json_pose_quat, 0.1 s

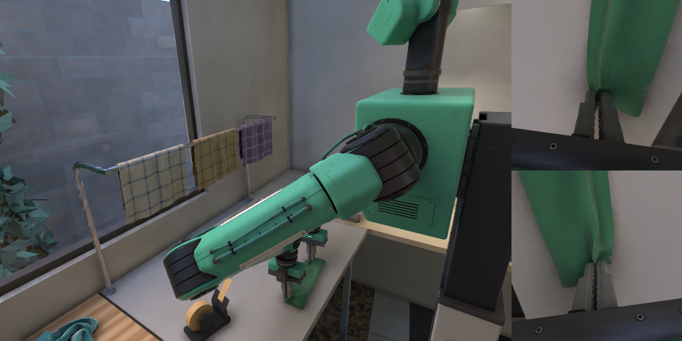R 355 -80 28, -1 0 -100, 99 10 -1, 2. L 338 133 28, -2 0 -100, -99 -10 2, 6. Base. Camera -40 773 730, 56 -75 -34, -81 -58 -5
{"right": {"position": [0.355, -0.080, 0.028], "rotation": [0.001, -0.669, -0.743, 0.003], "gripper": 0.002}, "left": {"position": [0.338, 0.133, 0.028], "rotation": [0.007, 0.742, -0.670, -0.004], "gripper": 0.006}, "base": [0.000, 0.000, 0.000]}

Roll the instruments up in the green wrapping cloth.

{"right": {"rotation": [0.002, -0.670, -0.743, 0.003], "gripper": 0.000}, "left": {"position": [0.340, 0.133, 0.028], "rotation": [0.013, 0.742, -0.670, -0.013], "gripper": 0.020}}
